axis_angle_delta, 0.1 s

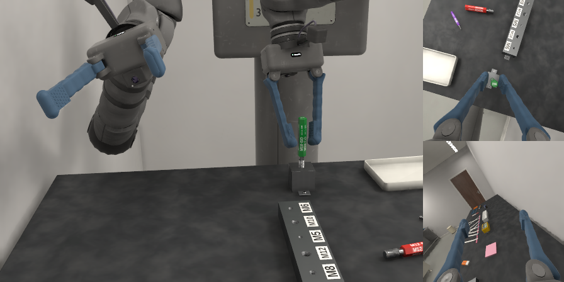R 637 -242 271, 100 0 -7, -2 -94 -34, 124. L 348 10 94, 39 11 -91, 27 -96 0, 25. Camera 1231 -57 421, -93 -9 -35, -8 100 -4

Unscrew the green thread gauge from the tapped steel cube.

right position: 0.0 0.0 0.0
left position: 0.0 0.0 0.0; rotation: 0.00 0.00 -1.00 28.5
